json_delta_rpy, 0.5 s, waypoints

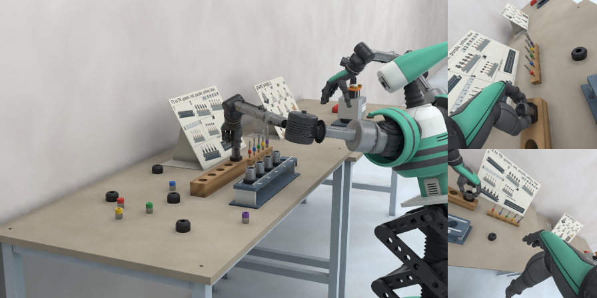R 430 32 1055, 0 0 -100, 100 0 0, 96, tips 15 -12 123, 21 106 124, 4 106 125, -13 107 122, -28 104 102. L 652 348 888, 0 0 -100, -72 69 0, 24, tips 16 -27 124, 24 -66 125, 6 -66 126, -10 -41 58, -21 -40 53. Base. Camera -954 2040 1473, 68 -69 -24, -71 -70 0

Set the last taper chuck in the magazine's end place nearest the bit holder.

{"right": {"position": {"x": -0.5, "y": -0.2, "z": 0.4}}, "left": {"position": {"x": -31.2, "y": -15.5, "z": 70.7}, "rotation": {"roll": -0.1, "pitch": -0.1, "yaw": 0.5}, "grip": 0.09, "thumb": {"thumb_x": 2.1, "thumb_y": -26.9, "thumb_z": -9.5}, "index": {"index_x": -2.4, "index_y": 12.7, "index_z": -4.2}, "middle": {"middle_x": -1.1, "middle_y": 14.7, "middle_z": -6.0}, "ring": {"ring_x": -0.9, "ring_y": -1.5, "ring_z": -2.1}, "little": {"little_x": 0.0, "little_y": -1.0, "little_z": -1.4}}}
